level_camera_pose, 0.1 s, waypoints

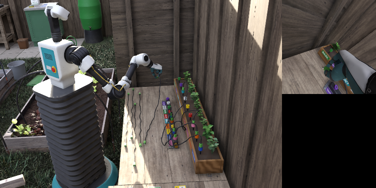R 72 888 1956, 8 99 13, 89 -13 44, 2, tips 16 35 124, 16 58 125, 7 45 62, -10 43 56, -22 42 51. Base. Camera 1066, -3 47 88, 100 6 0
R518722739508599513589487544002t500500500i500500500m500500500r500500500l500500500 B500500500

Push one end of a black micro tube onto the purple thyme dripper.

R523720738514599500584488554001t502513496i502488496
